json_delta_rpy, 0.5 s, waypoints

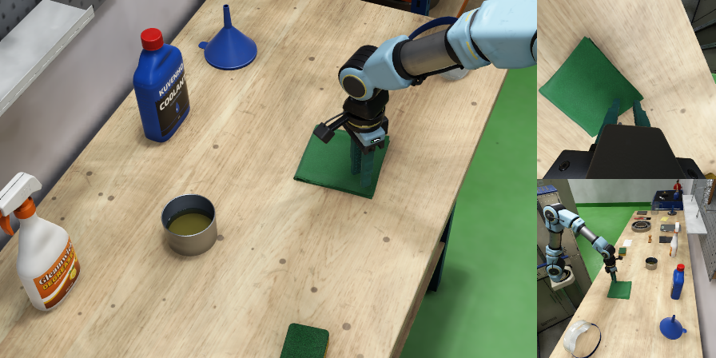R 482 -442 35, 0 0 -100, -9 100 0, 24. Camera 929 448 1164, -19 -63 -75, -94 34 -4

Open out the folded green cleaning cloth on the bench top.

{"arm": {"position": {"x": -0.1, "y": 0.3, "z": -17.5}, "rotation": {"roll": 0.0, "pitch": 0.0, "yaw": -0.1}}}
